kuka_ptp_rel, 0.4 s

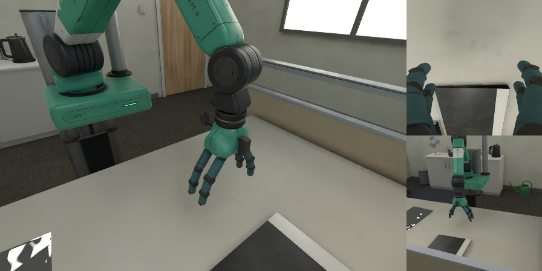R joints -19 44 98 0 38 -71, 543 165 117, 0 0 -100, 0 100 0, 126, tips 18 -74 146, 18 74 146, -18 74 147, -18 -74 146. Torso joints 792. Camera 788 -95 447, -67 54 -52, 61 79 3

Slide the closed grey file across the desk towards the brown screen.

END
